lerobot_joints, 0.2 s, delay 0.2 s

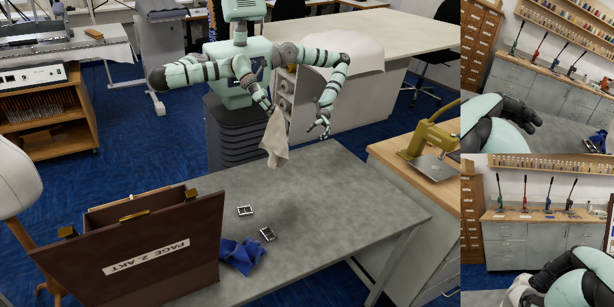R joints 90 66 -63 125 80 -88 152, 496 -85 418, 32 58 -75, 89 -44 4, 0, tips 13 36 102, 18 47 104, 5 46 104. L joints 31 80 -63 124 118 24 14, 427 184 199, 23 -91 -34, -97 -23 -4, 54, tips 13 -6 105, 18 -73 105, 3 -73 105. Torso joints 312. Base. Camera 1308 -578 935, -74 30 -61, 38 92 -2
{"right_j1.pos": 90.3, "right_j2.pos": 65.7, "right_j3.pos": -62.9, "right_j4.pos": 125.4, "right_j5.pos": 80.2, "right_j6.pos": -87.8, "right_j7.pos": 152.3, "right_grip.pos": 0, "right_thumb_x.pos": 13.3, "right_thumb_y.pos": 35.9, "right_thumb_z.pos": 102.4, "right_index_x.pos": 17.5, "right_index_y.pos": 47.3, "right_index_z.pos": 104.5, "right_middle_x.pos": 4.9, "right_middle_y.pos": 45.8, "right_middle_z.pos": 104.4, "left_j1.pos": 31.3, "left_j2.pos": 80.4, "left_j3.pos": -63.3, "left_j4.pos": 124.4, "left_j5.pos": 117.8, "left_j6.pos": 23.7, "left_j7.pos": 13.9, "left_grip.pos": 67, "left_thumb_x.pos": 12.7, "left_thumb_y.pos": -6.3, "left_thumb_z.pos": 104.6, "left_index_x.pos": 17.7, "left_index_y.pos": -73.0, "left_index_z.pos": 105.5, "left_middle_x.pos": 3.2, "left_middle_y.pos": -72.9, "left_middle_z.pos": 105.3, "t1.pos": 311.9, "forward.pos": 0.0, "left.pos": 0.0, "turn_left.pos": 0.0}

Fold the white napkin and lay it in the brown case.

{"right_j1.pos": 101.4, "right_j2.pos": 59.0, "right_j3.pos": -73.4, "right_j4.pos": 119.8, "right_j5.pos": 89.6, "right_j6.pos": -102.0, "right_j7.pos": 171.4, "right_grip.pos": 0, "right_thumb_x.pos": 17.4, "right_thumb_y.pos": 65.3, "right_thumb_z.pos": 84.4, "right_index_x.pos": 16.4, "right_index_y.pos": 25.6, "right_index_z.pos": 93.0, "right_middle_x.pos": 4.5, "right_middle_y.pos": 35.2, "right_middle_z.pos": 99.0, "left_j1.pos": 31.0, "left_j2.pos": 74.3, "left_j3.pos": -68.1, "left_j4.pos": 130.2, "left_j5.pos": 122.5, "left_j6.pos": 46.2, "left_j7.pos": -4.9, "left_grip.pos": 68, "left_thumb_x.pos": 12.8, "left_thumb_y.pos": -5.8, "left_thumb_z.pos": 104.5, "left_index_x.pos": 17.7, "left_index_y.pos": -73.2, "left_index_z.pos": 105.5, "left_middle_x.pos": 3.2, "left_middle_y.pos": -73.0, "left_middle_z.pos": 105.3, "t1.pos": 312.0, "forward.pos": 0.0, "left.pos": 0.1, "turn_left.pos": 0.0}
